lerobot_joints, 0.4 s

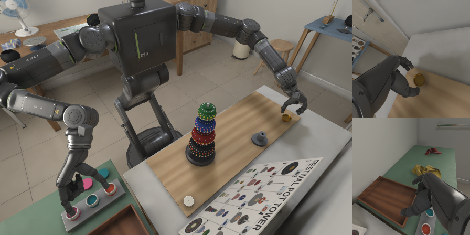R joints 38 84 -46 123 29 -79 142, 454 -462 998, 63 10 -77, 13 -99 -2, 58, tips 15 -3 124, 15 97 125, 6 44 74, -10 41 66, -21 39 59. L joints 71 54 -86 71 45 -65 81, 577 473 859, 0 0 -100, -65 -76 0, 61, tips 15 -8 124, 24 -85 125, 6 -85 125, -10 -40 66, -21 -39 59. Torso joints 325. Base. Camera 749 -382 1515, -55 41 -73, 61 79 -1
{"right_j1.pos": 37.7, "right_j2.pos": 83.8, "right_j3.pos": -46.5, "right_j4.pos": 123.2, "right_j5.pos": 29.2, "right_j6.pos": -78.7, "right_j7.pos": 142.3, "right_grip.pos": 61, "right_thumb_x.pos": 15.4, "right_thumb_y.pos": -3.0, "right_thumb_z.pos": 124.2, "right_index_x.pos": 14.7, "right_index_y.pos": 97.4, "right_index_z.pos": 125.1, "right_middle_x.pos": 6.2, "right_middle_y.pos": 43.5, "right_middle_z.pos": 74.2, "right_ring_x.pos": -9.7, "right_ring_y.pos": 40.6, "right_ring_z.pos": 66.4, "right_little_x.pos": -21.4, "right_little_y.pos": 39.4, "right_little_z.pos": 59.1, "left_j1.pos": 71.1, "left_j2.pos": 53.5, "left_j3.pos": -85.6, "left_j4.pos": 71.0, "left_j5.pos": 44.6, "left_j6.pos": -64.7, "left_j7.pos": 81.1, "left_grip.pos": 64, "left_thumb_x.pos": 14.6, "left_thumb_y.pos": -8.4, "left_thumb_z.pos": 124.4, "left_index_x.pos": 24.0, "left_index_y.pos": -84.8, "left_index_z.pos": 125.3, "left_middle_x.pos": 5.9, "left_middle_y.pos": -85.0, "left_middle_z.pos": 125.2, "left_ring_x.pos": -9.9, "left_ring_y.pos": -40.2, "left_ring_z.pos": 66.2, "left_little_x.pos": -21.5, "left_little_y.pos": -39.3, "left_little_z.pos": 59.2, "t1.pos": 324.9, "forward.pos": 0.0, "left.pos": 0.0, "turn_left.pos": 0.0}

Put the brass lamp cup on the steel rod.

{"right_j1.pos": 37.7, "right_j2.pos": 83.8, "right_j3.pos": -46.5, "right_j4.pos": 123.2, "right_j5.pos": 29.2, "right_j6.pos": -78.7, "right_j7.pos": 142.3, "right_grip.pos": 61, "right_thumb_x.pos": 15.4, "right_thumb_y.pos": -3.1, "right_thumb_z.pos": 124.2, "right_index_x.pos": 14.8, "right_index_y.pos": 97.4, "right_index_z.pos": 125.1, "right_middle_x.pos": 6.3, "right_middle_y.pos": 43.5, "right_middle_z.pos": 74.3, "right_ring_x.pos": -9.7, "right_ring_y.pos": 40.6, "right_ring_z.pos": 66.6, "right_little_x.pos": -21.2, "right_little_y.pos": 39.4, "right_little_z.pos": 59.2, "left_j1.pos": 68.7, "left_j2.pos": 52.1, "left_j3.pos": -85.7, "left_j4.pos": 68.7, "left_j5.pos": 43.3, "left_j6.pos": -62.3, "left_j7.pos": 82.3, "left_grip.pos": 57, "left_thumb_x.pos": 14.7, "left_thumb_y.pos": -10.8, "left_thumb_z.pos": 124.4, "left_index_x.pos": 24.0, "left_index_y.pos": -82.6, "left_index_z.pos": 125.3, "left_middle_x.pos": 5.9, "left_middle_y.pos": -83.9, "left_middle_z.pos": 125.1, "left_ring_x.pos": -9.9, "left_ring_y.pos": -40.2, "left_ring_z.pos": 65.2, "left_little_x.pos": -20.9, "left_little_y.pos": -39.4, "left_little_z.pos": 58.8, "t1.pos": 324.9, "forward.pos": -0.1, "left.pos": 0.0, "turn_left.pos": 0.0}
